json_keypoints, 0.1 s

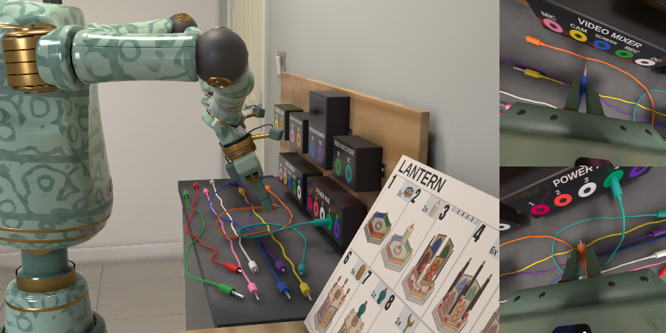R 479 -92 80, 42 -5 -91, -12 -99 0, 13. L 495 163 85, 41 6 -91, 13 -99 -1, 13. Base. Camera 230 -1344 442, 16 96 -21, 99 -17 0
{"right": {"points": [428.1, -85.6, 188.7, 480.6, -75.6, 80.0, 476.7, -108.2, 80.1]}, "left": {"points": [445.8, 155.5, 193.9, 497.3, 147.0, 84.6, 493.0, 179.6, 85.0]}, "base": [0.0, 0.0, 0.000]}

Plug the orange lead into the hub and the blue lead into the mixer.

{"right": {"points": [455.6, -86.4, 181.8, 506.6, -76.5, 73.2, 506.4, -96.5, 73.1]}, "left": {"points": [455.2, 152.1, 185.0, 505.7, 143.9, 75.9, 505.0, 163.8, 75.9]}, "base": [0.2, 0.0, 0.000]}
